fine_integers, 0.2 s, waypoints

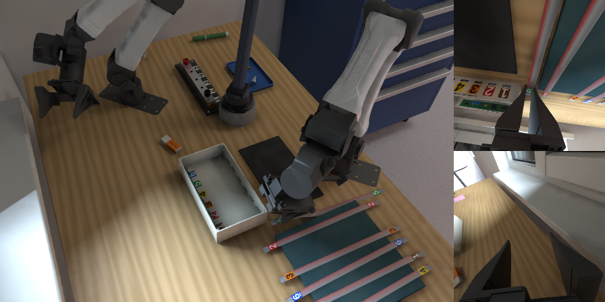R 286 -337 122, 83 35 -43, 39 -92 0, 75. L 280 230 31, 30 -35 -89, 74 67 -2, 12. Camera 747 297 773, -60 -26 -76, -41 91 0
28603,-33664,12164,-24466,-4990,-15404,7500,27954,22990,3095,10815,24730,-2918,1183

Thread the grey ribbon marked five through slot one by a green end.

28602,-33681,12171,-24470,-4985,-15410,7500,26057,22541,2883,11439,24653,-3106,1013
